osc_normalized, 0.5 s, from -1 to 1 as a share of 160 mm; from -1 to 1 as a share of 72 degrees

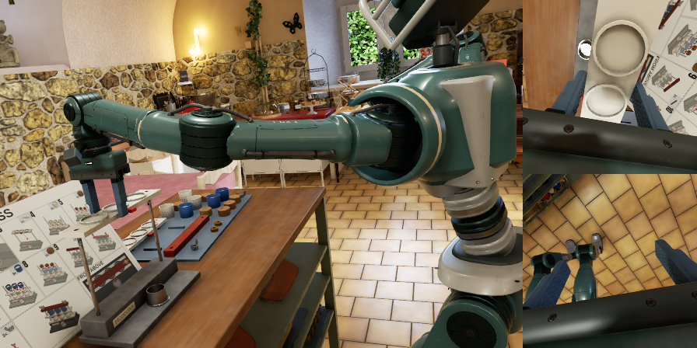R 349 -330 982, 0 0 -100, 0 -100 0, 110. L 515 527 1094, 1 0 -100, 92 39 1, 58. Base. Camera -299 914 1341, 67 -70 -25, -74 -66 -13

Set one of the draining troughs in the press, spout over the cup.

[0.000, 0.000, 0.000, 0.000, 0.000, 0.000, -1.00, 0.002, 0.004, -0.424, 0.000, 0.000, 0.000, 0.11, 0.000, 0.000, 0.000]
